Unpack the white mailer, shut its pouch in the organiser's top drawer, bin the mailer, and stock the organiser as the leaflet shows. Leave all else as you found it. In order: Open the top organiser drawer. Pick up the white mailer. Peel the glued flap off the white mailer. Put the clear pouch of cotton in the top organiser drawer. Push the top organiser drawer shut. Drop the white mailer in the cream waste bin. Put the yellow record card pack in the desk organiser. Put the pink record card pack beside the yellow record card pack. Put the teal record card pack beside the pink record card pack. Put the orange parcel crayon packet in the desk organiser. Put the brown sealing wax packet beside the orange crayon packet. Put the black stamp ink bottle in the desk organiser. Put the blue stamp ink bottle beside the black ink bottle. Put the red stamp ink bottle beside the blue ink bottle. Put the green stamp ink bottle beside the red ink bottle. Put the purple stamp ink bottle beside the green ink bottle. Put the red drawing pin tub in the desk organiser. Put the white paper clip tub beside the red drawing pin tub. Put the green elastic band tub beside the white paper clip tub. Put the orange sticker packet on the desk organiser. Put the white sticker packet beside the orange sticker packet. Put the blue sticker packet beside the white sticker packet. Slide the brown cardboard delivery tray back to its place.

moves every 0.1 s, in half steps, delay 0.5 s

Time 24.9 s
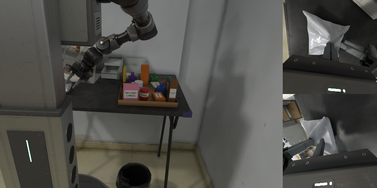C524 R407609513436577494577564507035e507528519 L391602511524597502597476509002e318512516

hold
hold
hold
hold
hold
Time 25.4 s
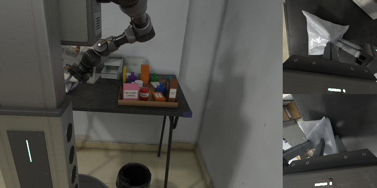C524 R405612513436577494576564507035e505530519 L391602511524597502597476509002e318512516

hold
R500500500500500500530
hold
hold
hold
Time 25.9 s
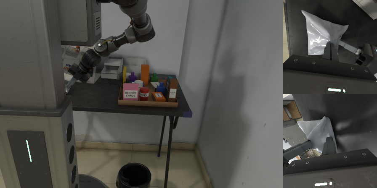C524 R405612513436577494576564507000e505530519 L391602511524597502597476509002e318512516

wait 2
R503498499500504504500
R504494498500510512500
R508490495500518522500
R510486495502522527500
R512484496501526532500
